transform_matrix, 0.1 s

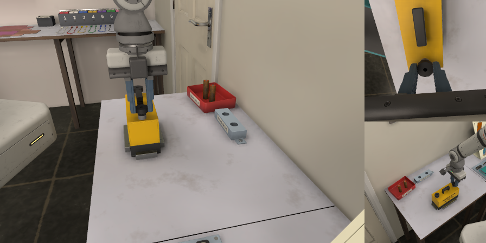R 414 164 941, -1 0 -100, 92 39 -1, 25. Base. Camera 605 -312 1182, -18 86 -49, 98 20 -1
matrix: -0.394 0.919 -0.006 0.414 0.919 0.394 -0.002 0.164 0.001 -0.006 -1.000 0.941; gripper: 0.025
base: 0.000 0.000 0.000

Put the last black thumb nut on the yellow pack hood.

matrix: 0.092 0.996 -0.010 0.413 0.996 -0.092 -0.006 0.166 -0.007 -0.009 -1.000 0.939; gripper: 0.000
